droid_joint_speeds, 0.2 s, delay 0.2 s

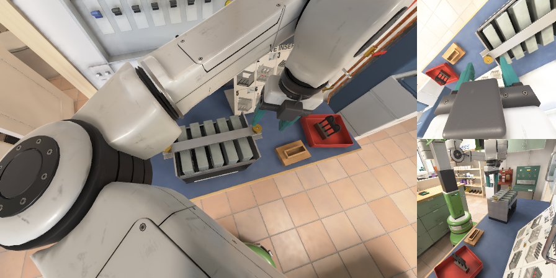R joints -65 82 83 119 -86 -100 137, 695 44 337, 0 0 -100, 18 98 1, 60. Torso joints 531. Camera 502 197 649, 41 1 -91, 3 -100 0

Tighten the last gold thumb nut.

done
